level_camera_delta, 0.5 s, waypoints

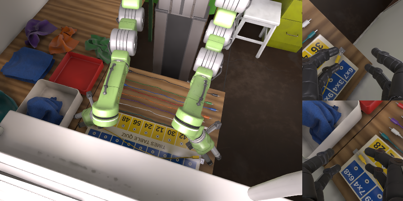R -243 783 350, -45 83 32, 82 25 51, 57, tips 18 -42 147, 18 31 147, -18 33 147, -18 -33 147. L 234 771 202, 46 88 -12, 38 -32 -87, 61, tips 18 43 147, 18 -34 147, -18 -33 147, -18 33 147. Base. Camera 942, 2 88 48, 100 -2 0

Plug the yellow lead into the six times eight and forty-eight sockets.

R510523502549453523469t500519500i500487499m500484499r500514499 L502512501502506494468t500483500i500514500m500514500r500486500 B500500500
